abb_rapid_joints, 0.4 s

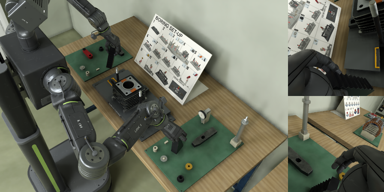R joints 105 108 -115 127 38 -72 113, 387 -511 132, 36 9 -93, 24 -97 0, 42, tips 12 12 104, 20 67 105, 5 66 105, -8 34 55, -18 33 50. L joints 113 38 -121 119 82 -46 37, 447 73 145, -13 15 -98, -67 72 20, 24, tips 13 -21 104, 20 -58 105, 6 -58 105, -8 -36 47, -18 -35 43. Torso joints 707. Base. Camera -137 -958 1162, 40 51 -76, 79 -61 0
T_ROB_R: MoveAbsJ [104.6,107.9,-115.1,127.0,38.2,-72.2,112.9], vmax, fine, tool0;
T_ROB_R: g_MoveTo 41.5;
T_ROB_R: Set_thumb [12.3,12.4,104.3];
T_ROB_R: Set_index [19.5,66.5,105.4];
T_ROB_R: Set_middle [5.3,66.5,104.8];
T_ROB_R: Set_ring [-8.0,33.8,55.3];
T_ROB_R: Set_little [-18.0,32.7,50.2];
T_ROB_L: MoveAbsJ [113.1,37.8,-120.9,119.2,82.1,-46.0,36.9], vmax, fine, tool0;
T_ROB_L: g_MoveTo 24.2;
T_ROB_L: Set_thumb [12.7,-21.3,104.3];
T_ROB_L: Set_index [19.7,-58.1,105.3];
T_ROB_L: Set_middle [6.1,-58.2,105.0];
T_ROB_L: Set_ring [-8.1,-35.7,47.1];
T_ROB_L: Set_little [-18.2,-34.8,42.9];
Set_torso [707.3];
Set_base [0.0,0.0,0.0];

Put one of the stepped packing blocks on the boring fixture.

T_ROB_R: MoveAbsJ [104.7,108.1,-115.1,127.0,38.2,-72.1,112.8], vmax, fine, tool0;
T_ROB_R: g_MoveTo 41.8;
T_ROB_R: Set_thumb [12.5,12.1,104.3];
T_ROB_R: Set_index [19.5,66.7,105.4];
T_ROB_R: Set_middle [5.3,66.6,104.8];
T_ROB_R: Set_ring [-8.0,33.1,55.4];
T_ROB_R: Set_little [-18.0,32.6,50.5];
T_ROB_L: MoveAbsJ [115.1,29.6,-118.7,124.0,73.4,-56.0,74.6], vmax, fine, tool0;
T_ROB_L: g_MoveTo 9.5;
T_ROB_L: Set_thumb [15.4,-49.6,93.0];
T_ROB_L: Set_index [17.7,-43.3,100.8];
T_ROB_L: Set_middle [5.0,-43.2,98.9];
T_ROB_L: Set_ring [-8.2,-35.0,47.7];
T_ROB_L: Set_little [-17.9,-34.8,42.9];
Set_base [0.0,0.1,0.0];
